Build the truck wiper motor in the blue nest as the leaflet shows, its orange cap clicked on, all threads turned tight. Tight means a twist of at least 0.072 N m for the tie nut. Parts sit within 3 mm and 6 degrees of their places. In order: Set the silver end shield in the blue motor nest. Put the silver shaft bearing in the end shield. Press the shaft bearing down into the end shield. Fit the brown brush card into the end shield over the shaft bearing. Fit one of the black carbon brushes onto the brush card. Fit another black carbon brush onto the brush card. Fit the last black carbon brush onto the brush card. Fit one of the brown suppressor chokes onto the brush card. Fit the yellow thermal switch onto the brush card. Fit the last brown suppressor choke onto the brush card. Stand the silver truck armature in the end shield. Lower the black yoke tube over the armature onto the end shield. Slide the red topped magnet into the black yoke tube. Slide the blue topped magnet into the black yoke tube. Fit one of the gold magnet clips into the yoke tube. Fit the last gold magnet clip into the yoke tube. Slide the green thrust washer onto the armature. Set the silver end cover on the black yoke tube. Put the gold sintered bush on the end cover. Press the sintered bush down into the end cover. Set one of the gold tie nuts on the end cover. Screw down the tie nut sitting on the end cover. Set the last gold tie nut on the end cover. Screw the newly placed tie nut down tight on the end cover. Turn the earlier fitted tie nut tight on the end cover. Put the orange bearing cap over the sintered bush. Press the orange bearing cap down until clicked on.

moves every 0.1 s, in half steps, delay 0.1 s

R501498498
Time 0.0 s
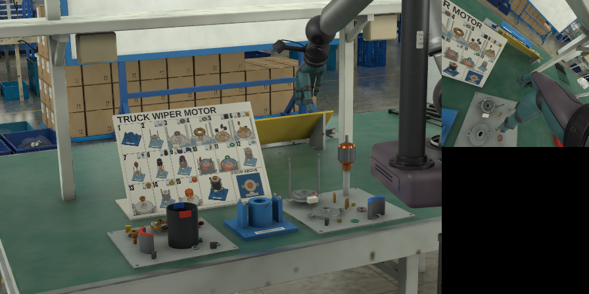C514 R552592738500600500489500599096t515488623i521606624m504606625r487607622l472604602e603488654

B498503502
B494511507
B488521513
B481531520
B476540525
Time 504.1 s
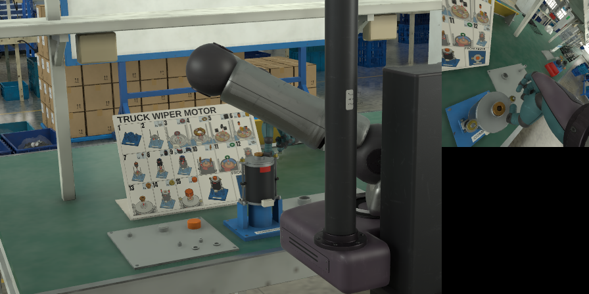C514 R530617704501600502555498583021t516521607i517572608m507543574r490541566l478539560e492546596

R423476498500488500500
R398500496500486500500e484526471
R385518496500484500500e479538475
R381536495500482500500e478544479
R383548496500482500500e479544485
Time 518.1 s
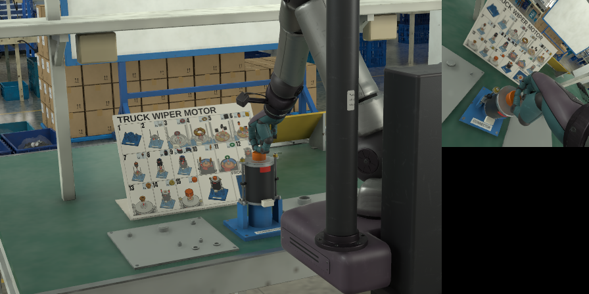C514 R519617700498600503463496593000t517542602i520553603m507544567r490540559l479540554e538509608

R504492499t502503499i500498500m500500503r500500502l500499502
R504490501t501493502i499506502m499500506r499501505l500499504e476506488
Rt500490503i498509503m500498505e459512486
Rm500499504r500500504e446520483
Rt500496501i499504501m500500502r500500502l500500502e442524485
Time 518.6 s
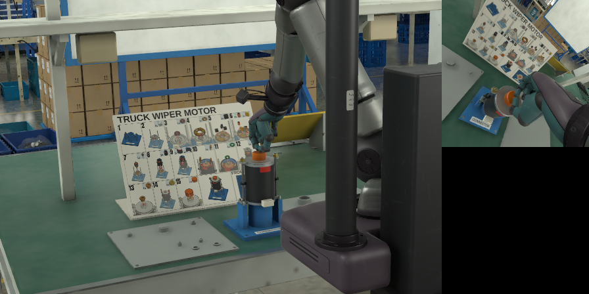C514 R520615700499600501463498593000t518537605i519558607m506543571r490540563l479539557e534510605

Rr500500502e438530484
R501498498m500501501e433536483
Rr500500501l501500501e427544484
Re426550487
R502496499t500496500i500503500e426556487
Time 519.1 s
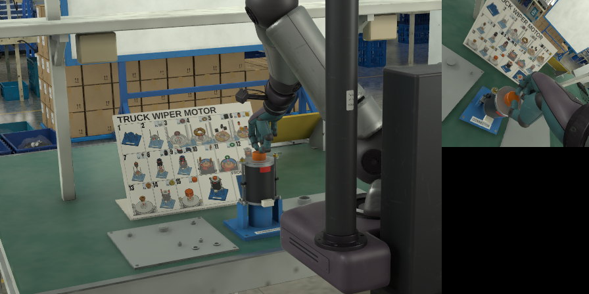C514 R519615700499600501463498593005t518533606i518562608m507543574r490540566l479539559e519517601

R504474499t498486501i498515500e449538481
R504442499t498486502e480512472
R507414488t498489502e508486459
R512402474t499496499e520474445
R519406449e526470427
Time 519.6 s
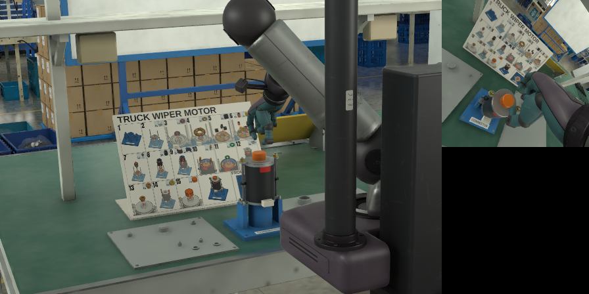C514 R520607700499600502463498593027t516518608i516576608m507543574r490540566l479539559e511523596

R528418426t501500499e530470411
R536430410e529478399
R538440403e524492396
R537448407e513506403
R533456415e492522417
